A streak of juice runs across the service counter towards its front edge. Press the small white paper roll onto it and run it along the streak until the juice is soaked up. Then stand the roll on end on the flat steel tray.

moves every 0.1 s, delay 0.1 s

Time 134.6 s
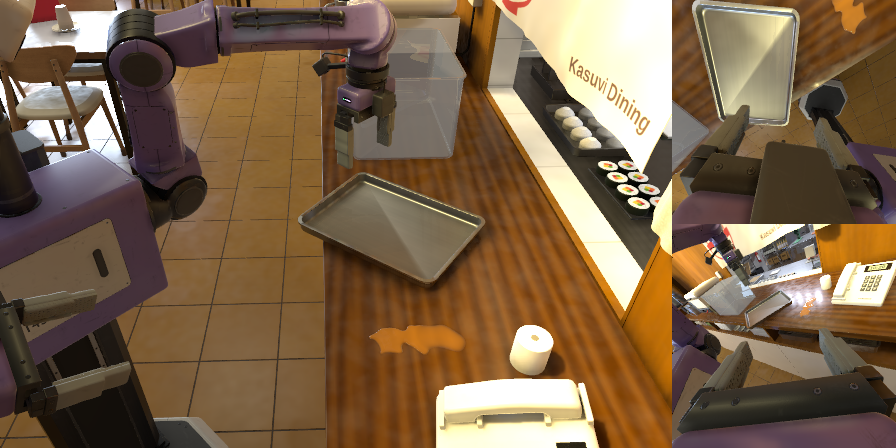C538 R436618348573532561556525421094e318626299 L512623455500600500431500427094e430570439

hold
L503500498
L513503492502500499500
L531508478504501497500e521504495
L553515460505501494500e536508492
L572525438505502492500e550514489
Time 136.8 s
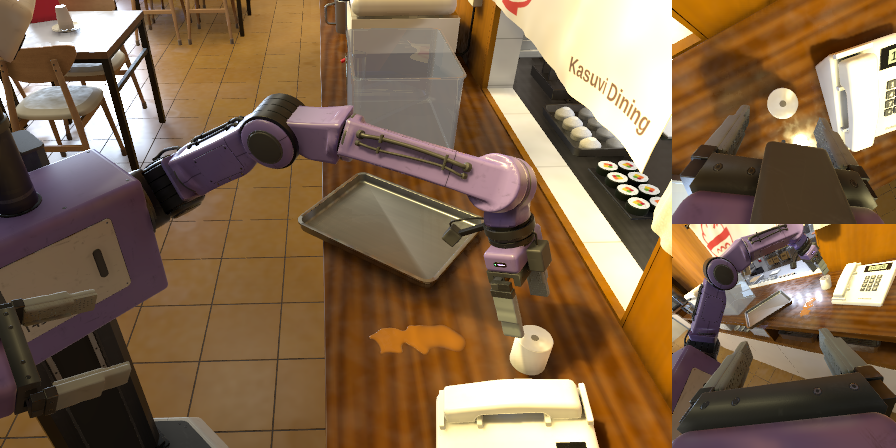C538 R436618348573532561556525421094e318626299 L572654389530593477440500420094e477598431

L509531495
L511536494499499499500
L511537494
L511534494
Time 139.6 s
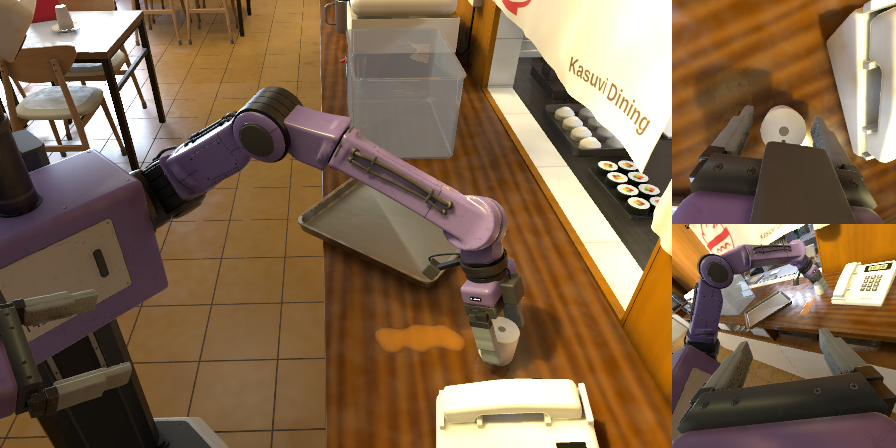C538 R437618348573532561556525421094e318626299 L567672390531592477441500419084e475596431

hold
hold
hold
hold
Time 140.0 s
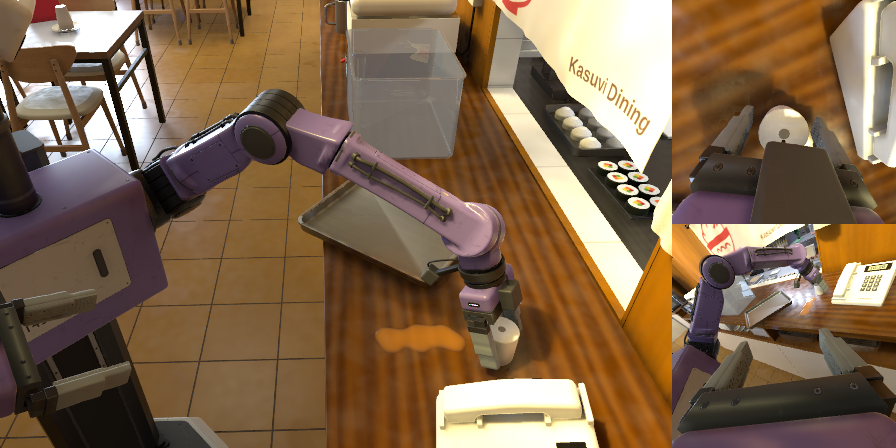C538 R437618348573532561556525421094e318626299 L567675390531592477441500419084e475596431

L500500500500500500460
L500500500500500500460
L500500500500500500460
L500500500500500500490
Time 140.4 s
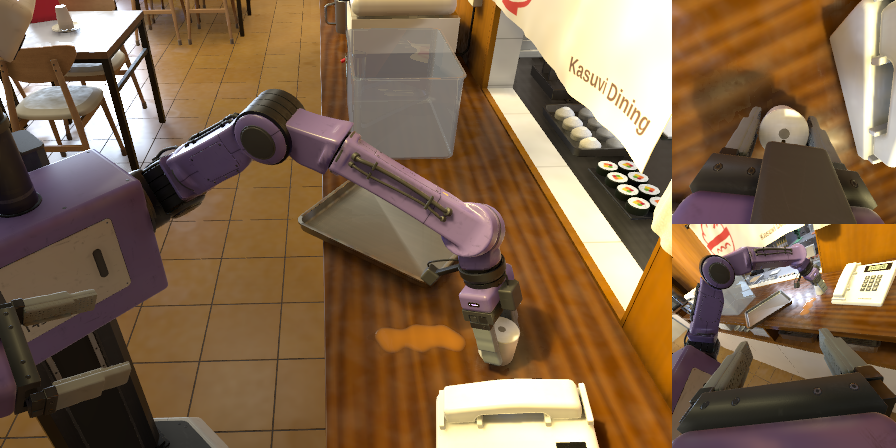C538 R436618348573532561556525421094e318626299 L567675390531592477441500419058e475596431

L499495500500500500490
L497487501501500501490
L490479501
L480473502501501501500
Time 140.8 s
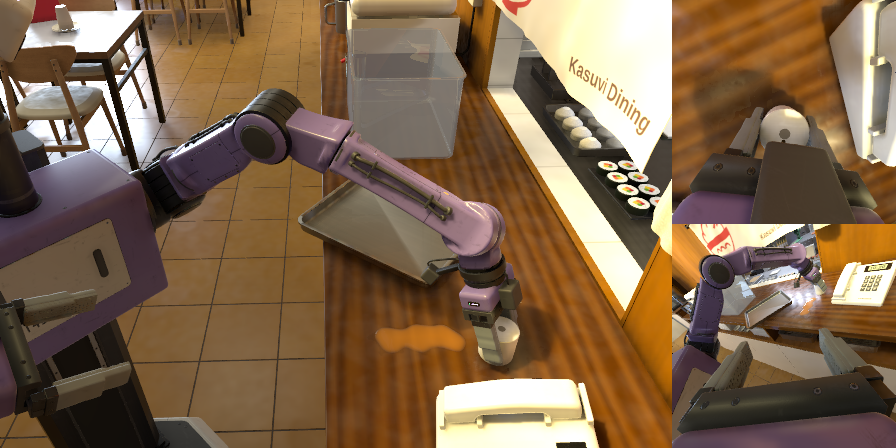C538 R437618348573532561556525421094e318626299 L566674390531592477441500419058e475596431

L466476504
L452483506500502500500e461464506
L441491507500503500500
L434496508500503500500
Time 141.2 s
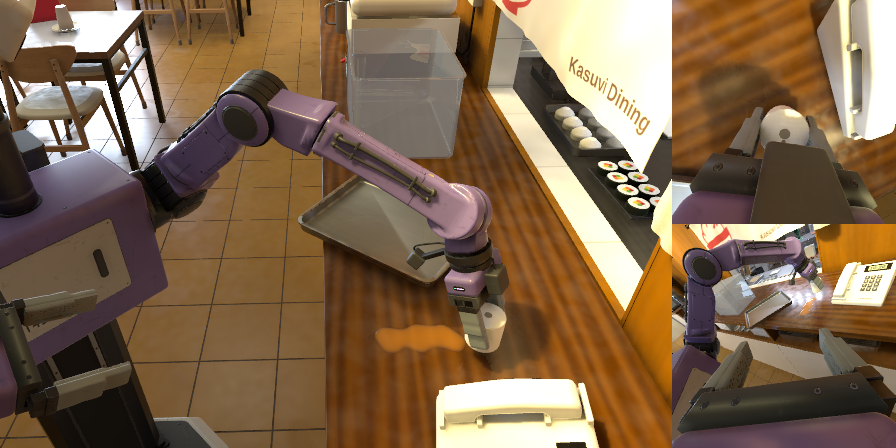C538 R437618348573532561556525421094e318626299 L558666391530593478440500420058e468588432

L432499508500503501500
L432500508500503501500
L437502508
L445505507501502501500
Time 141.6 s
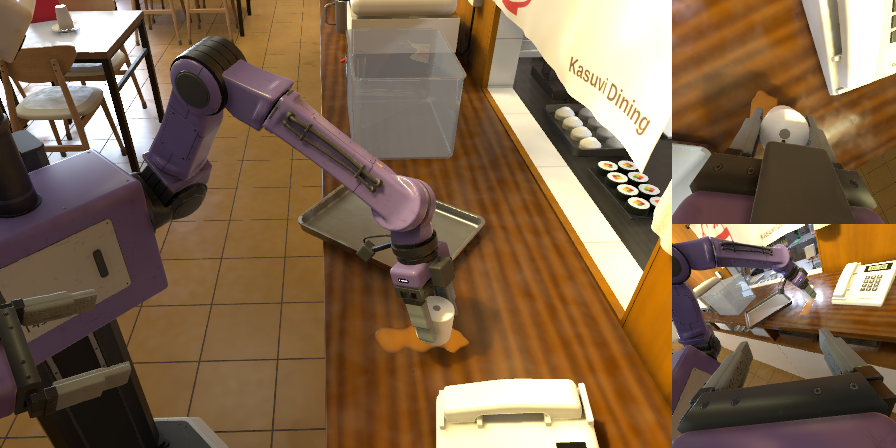C538 R436618348573532561556525421094e318626299 L538665393530592476438500422058e452577436

L456508506501502501500
L468512504
L479512502
L489509501
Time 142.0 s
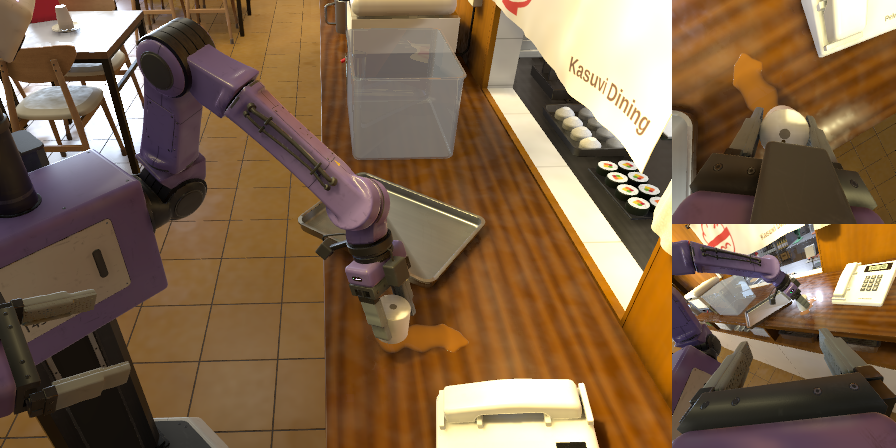C538 R436618348573532561556525421094e318626299 L522667395529593476436500423058e442572439

hold
hold
hold
hold
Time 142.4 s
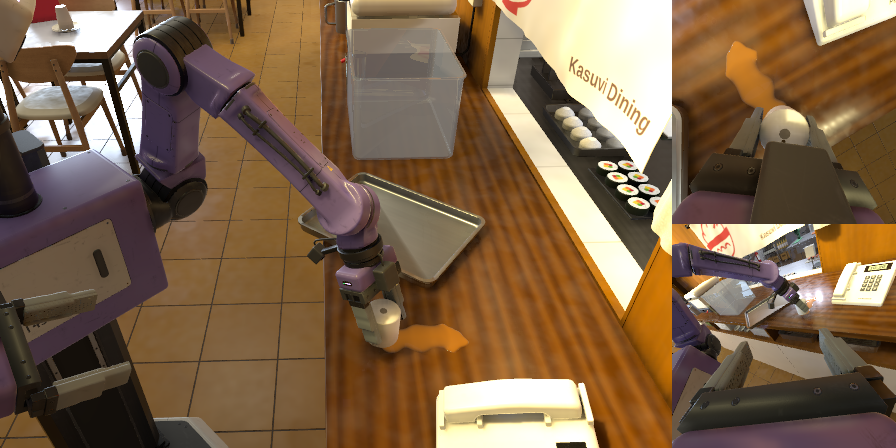C538 R437618348573532561556525421094e318626299 L520670395528593476436500423058e441572439

L500506500
L500513500
L500517501
L501516501
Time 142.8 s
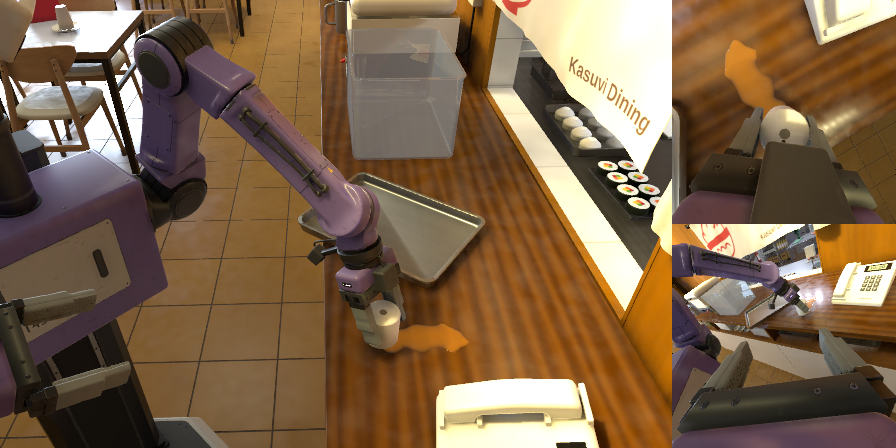C538 R436618348573532561556525421094e318626299 L520671395528593476436500423058e442572438

L506510501
L513505501
L518502502
L521502502
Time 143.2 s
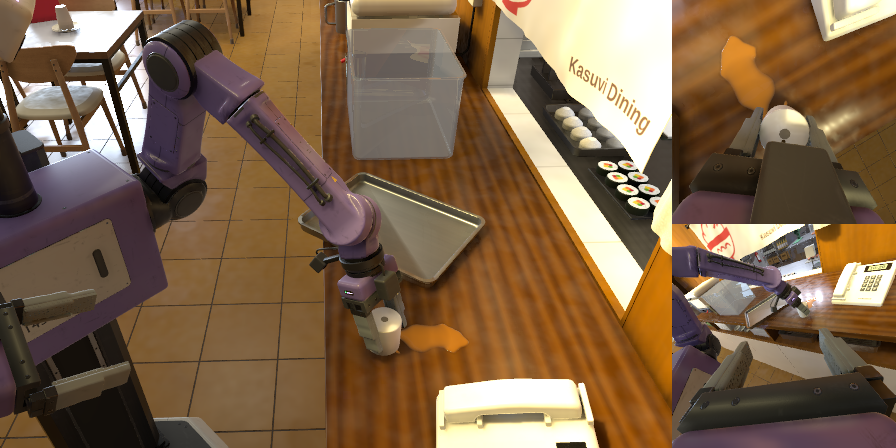C538 R436618348573532561556525421094e318626299 L521675396528593476436500423058e445573438

L523502502
L523502502
L523502502
L523502502
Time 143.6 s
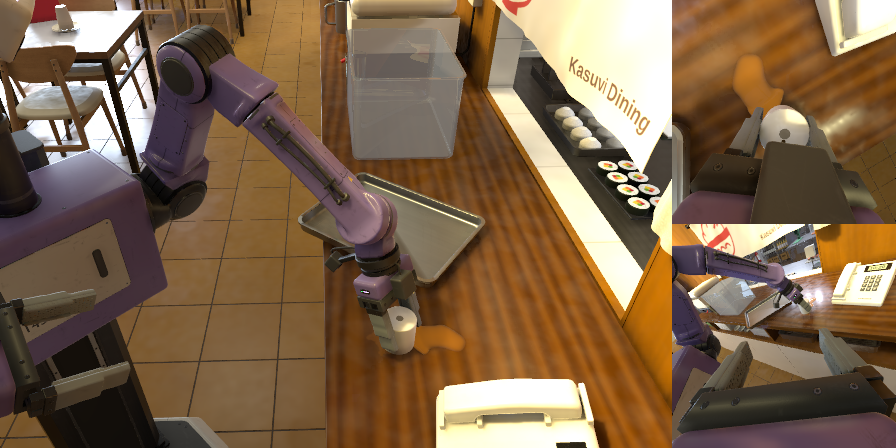C538 R436618348573532561556525421094e318626299 L527675396528593476436500423058e450575438

L523502501
L522502501
L522502502
L521502503
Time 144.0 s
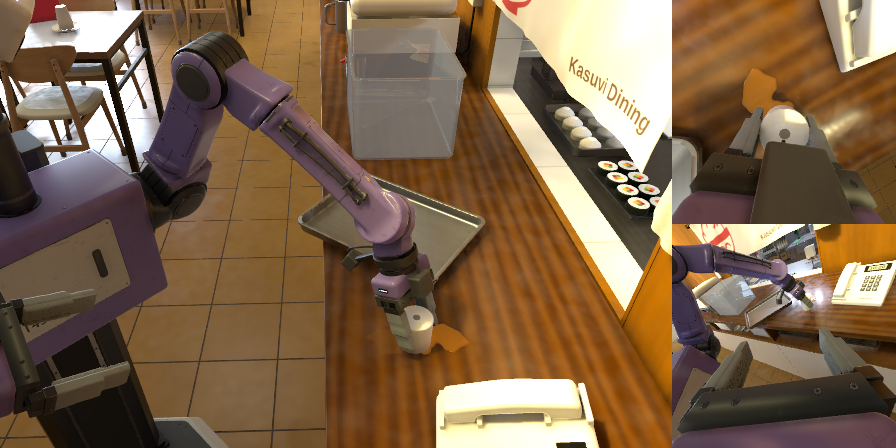C538 R436618348573532561556525421094e318626299 L535675396528593476436500423058e456578438

L521502503
L520502503
L520502502
L519502501
